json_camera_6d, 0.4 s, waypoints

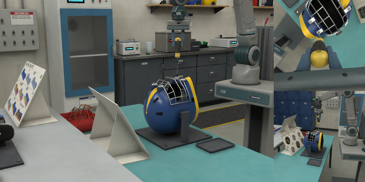R 210 -241 1596, 1 98 22, -100 0 3, 31. Base. Camera 1331, -1 -98 -22
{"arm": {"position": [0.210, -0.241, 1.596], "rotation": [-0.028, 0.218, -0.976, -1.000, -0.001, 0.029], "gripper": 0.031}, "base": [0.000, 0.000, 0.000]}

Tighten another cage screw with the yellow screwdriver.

{"arm": {"position": [0.209, -0.237, 1.598], "rotation": [-0.754, 0.150, -0.639, -0.656, -0.163, 0.737], "gripper": 0.022}, "base": [0.000, 0.000, 0.000]}
